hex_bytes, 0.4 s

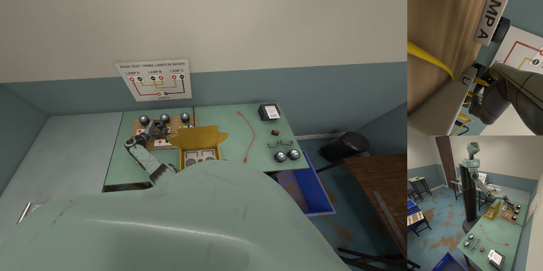R -250 792 528, 90 30 33, -35 0 94, 0, tips 21 44 128, 24 68 131, 9 53 80, -13 50 71. Base. Camera 850, 0 86 50, 100 0 0

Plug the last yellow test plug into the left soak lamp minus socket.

6907FE74B80D830805C947FE7438197E88C48147FC7FF84A8017F6844800800800
